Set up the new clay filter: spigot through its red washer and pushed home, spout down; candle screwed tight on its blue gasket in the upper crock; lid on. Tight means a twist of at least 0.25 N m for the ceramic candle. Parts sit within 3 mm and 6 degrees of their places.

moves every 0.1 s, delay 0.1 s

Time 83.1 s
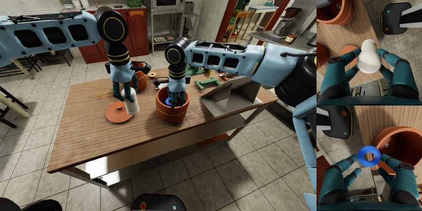C548 R519594342507600501487500599046t519469631i519531631m481529631r481472630e574533291 L471574330500600500487500401032t519524631i519476631m481477630r481523630e405521288

Li503541477m503540477r503462479 B531462531
Li503541477m503540477r503462479 B528465528
Li503541477m503540477r503462479 B525469525
Li503541477m503540477r503462479 B522472523
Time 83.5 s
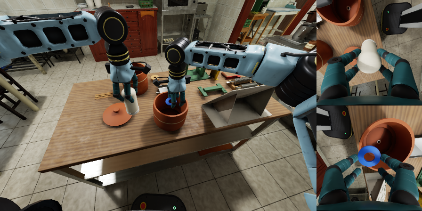C548 R519594342507600501487500599046t519469631i519531631m481529631r481472630e575533292 L471574330500600500487500401032t519524631i519476631m481477630r481523630e406521288

Li503541477m503540477r503462479 B520475521
Li503541477m503540477r503462479 B517478518
Li503541477m503540477r503462479 B514482514
Li503541477m503540477r503462479 B511486511
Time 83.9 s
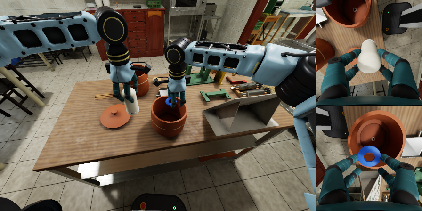C548 R519594341507600501487500599046t519469631i519531631m481529631r481472630e575533293 L471574330500600500487500401032t519524631i519476631m481477630r481523630e406521288

Li503541477m503540477r503462479 B508489508
Li503541477m503540477r503462479 B505493505
Li503541477m503540477r503462479
Li503541477m503540477r503462479
